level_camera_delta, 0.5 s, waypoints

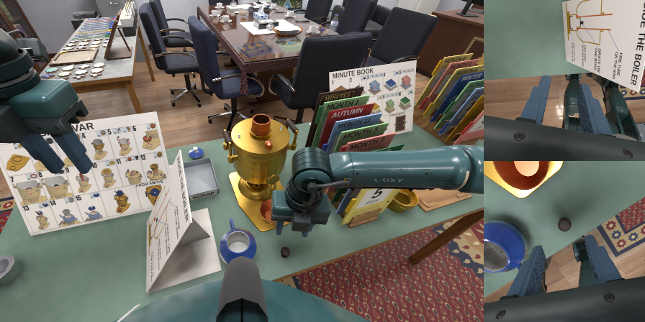R 118 479 253, 1 100 0, 100 -1 -9, 49. L -258 233 230, 0 100 1, 100 0 0, 33. Base. Head 0 45. Camera 611, 0 70 71, 100 0 0

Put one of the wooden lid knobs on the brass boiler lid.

R499606494501499500500 L500500500500500500500 B501500500 E501500
